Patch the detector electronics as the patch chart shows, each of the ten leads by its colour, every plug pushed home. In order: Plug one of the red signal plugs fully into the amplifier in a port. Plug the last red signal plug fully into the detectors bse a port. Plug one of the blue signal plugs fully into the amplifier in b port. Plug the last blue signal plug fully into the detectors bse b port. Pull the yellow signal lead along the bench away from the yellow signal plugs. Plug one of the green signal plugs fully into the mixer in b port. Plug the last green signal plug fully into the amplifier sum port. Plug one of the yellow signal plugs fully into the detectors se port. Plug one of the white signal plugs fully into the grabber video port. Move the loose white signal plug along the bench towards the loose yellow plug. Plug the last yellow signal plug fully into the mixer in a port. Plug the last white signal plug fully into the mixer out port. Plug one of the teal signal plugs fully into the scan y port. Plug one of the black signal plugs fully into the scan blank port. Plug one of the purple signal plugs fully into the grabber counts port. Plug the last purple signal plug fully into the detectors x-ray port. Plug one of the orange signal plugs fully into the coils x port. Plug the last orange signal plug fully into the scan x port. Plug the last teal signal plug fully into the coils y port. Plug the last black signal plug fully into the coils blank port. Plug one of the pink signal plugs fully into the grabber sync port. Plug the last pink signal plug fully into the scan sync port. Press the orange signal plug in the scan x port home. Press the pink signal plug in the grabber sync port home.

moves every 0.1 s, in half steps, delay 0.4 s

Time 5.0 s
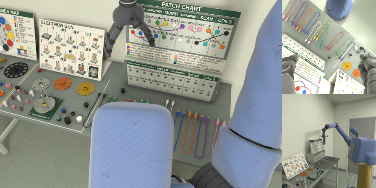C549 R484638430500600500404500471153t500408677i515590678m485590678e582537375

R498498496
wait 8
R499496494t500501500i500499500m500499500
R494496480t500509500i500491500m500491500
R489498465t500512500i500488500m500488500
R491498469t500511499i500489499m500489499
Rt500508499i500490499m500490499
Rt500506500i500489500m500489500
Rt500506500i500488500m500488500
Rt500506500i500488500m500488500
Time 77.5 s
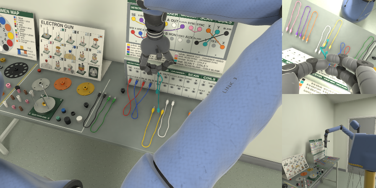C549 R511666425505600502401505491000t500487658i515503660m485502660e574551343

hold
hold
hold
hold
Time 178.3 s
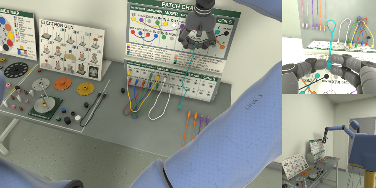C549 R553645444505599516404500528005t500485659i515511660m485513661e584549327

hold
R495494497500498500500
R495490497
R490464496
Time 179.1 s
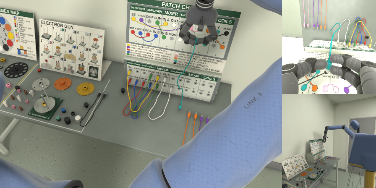C549 R553643444505599516404500527005t500485659i515511660m485513661e584548327

R455466486e485484502
R446484485
R438490483
R427494478e482486506
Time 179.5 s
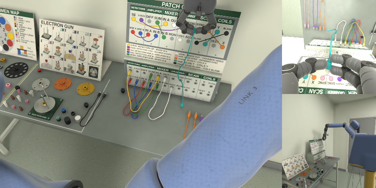C549 R547628443505598517404500527005t500485659i515511660m485513661e577538324

R419496475e469468500
R408496473e466466502
R405496471e473480509
R403498470e479490515
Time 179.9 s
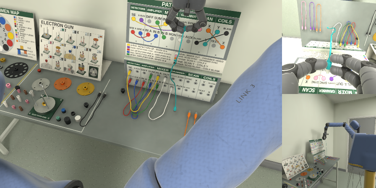C549 R534626439505599516404500527005t500485659i515511660m485513661e573534324

R405500471e479494518
R410498475e478492520
R416498476e478494520
R424496479e479494518
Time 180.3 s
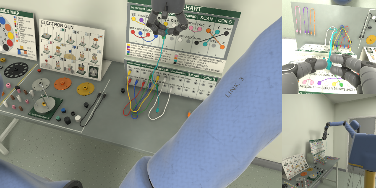C549 R517625434505598517404501527005t500485659i515511660m485513661e568528324

R431500478
R441508482
R448522484
R456534487
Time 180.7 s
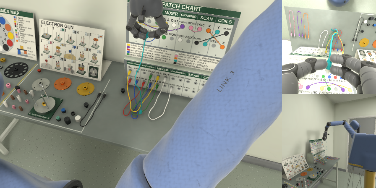C549 R500626429505598517404500527005t500485659i515511660m485513661e562525327

R462542488e496516526
R472552492e499520528
R483562494e508528529
R512566500
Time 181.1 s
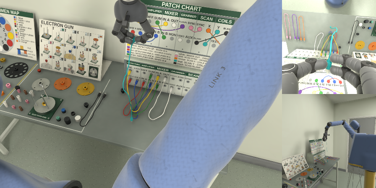C549 R487630426505599516404500527005t500485659i515511660m485513661e557525333

R543564506
R565570510e557562510
R573576512e560568509
R571576514e553562505
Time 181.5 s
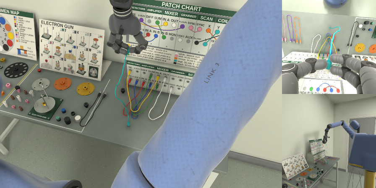C549 R483641425505599516404500527005t500485659i515511660m485513661e557528337

R568574512e548556502
R568576512e547556501
R570578513e543554499
R573578512
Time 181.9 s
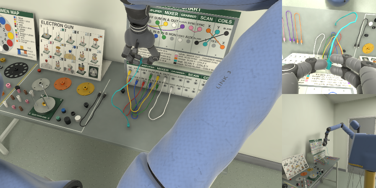C549 R500659428504599516404500527005t500485659i515511660m485513661e569542340

R573578512
R571576514
R570576513e544570497
R571576514e550584496
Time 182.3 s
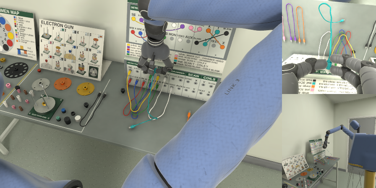C549 R515676431504599516404500527005t500485659i515511660m485513661e578553340

R571576511
R573578512
R571576514e535572493
R569576514e528568496
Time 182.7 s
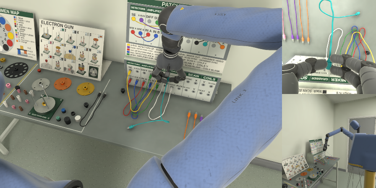C549 R531693434504599516404500527005t500485659i515511660m485513661e587567339

R569576514e529576495
R567578518e528586496
R560578521
R550568522
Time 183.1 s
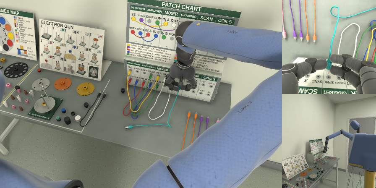C549 R544708437504599516404500527005t500485659i515511660m485513661e592577338

R536554522
R523538516
R513526513
R506512506
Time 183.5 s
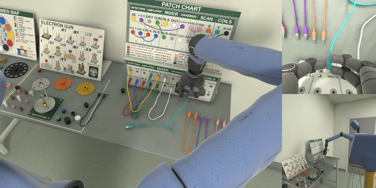C549 R560727442504599515404500527005t500485659i515511660m485513661e597595338

R502502501
hold
hold
R500494507497494501500
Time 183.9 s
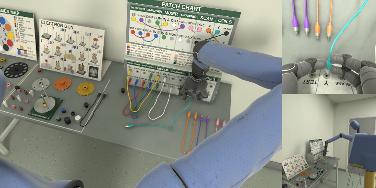C549 R564733445505599516404500527005t500485659i515511660m485513661e597599340

R503494514493490503500
R502494515493492503500
R502496513
R502494513
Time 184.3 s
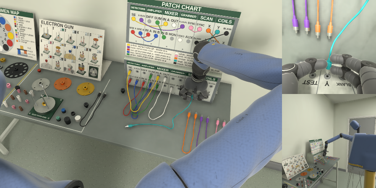C549 R564733445504599516403500525005t500485659i515511660m485513661e597599341

R503492514
R502492515e488496516
R500494514501500498500e489496514
R499492513e493502512
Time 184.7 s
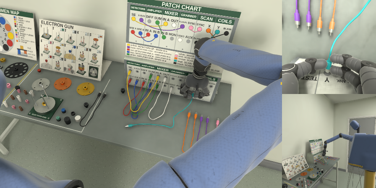C549 R565733448502599512402499522005t500485659i515511660m485513661e595599344

R500494512
R501494510
hold
hold
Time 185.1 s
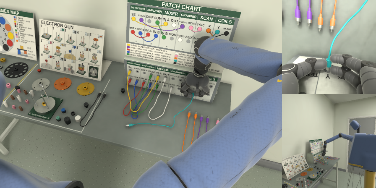C549 R566733450503599512402500522006t500485659i515512660m485513661e593598345

hold
hold
R498494503t500503498i500498499m500497498
R497494501t500500499i500499500m500499500
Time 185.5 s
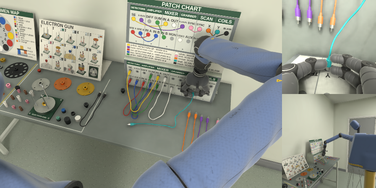C549 R566733450503599512402500522006t500485659i515512660m485513661e593599346

R496494495503504502500t500498500i500502500m500502500
R494494487508510503500t500497500i500503500m500503500
R490496478508512503500t500496500i500505500m500505500
R485498472505508503500i500505500m500505500
R482498479503504502500t500499500m500503499
R484500492m500501499
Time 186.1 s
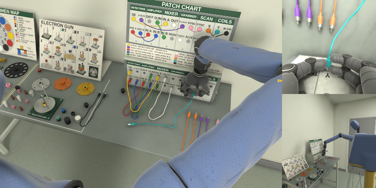C549 R566733450502599514403499524007t500483659i515512660m485514661e596599343

R490500505t500501500
R497498512
R500496514
R500494512
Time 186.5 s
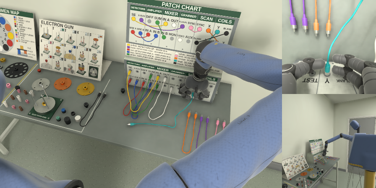C549 R563733446502598518404496529015t500480659i515517660m485518661e598600339

R502492513t500501499
R502492513
hold
hold
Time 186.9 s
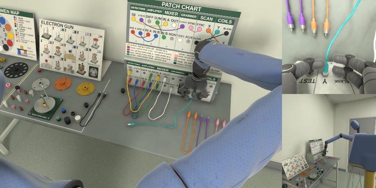C549 R563733447501598517404496529015t500481659i515518660m485518660e597601340

R499490494
R498484480e509490482
R500468474
R499446478
